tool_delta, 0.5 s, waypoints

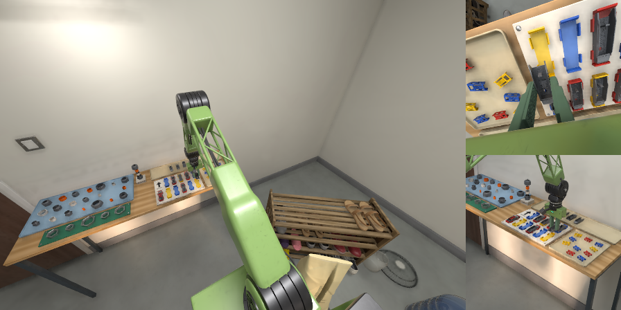R -285 877 870, -1 100 1, -90 0 -45, 25. Base. Camera 930, 0 61 79, 100 0 0

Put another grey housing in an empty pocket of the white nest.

R539511514500501500496 B500500500
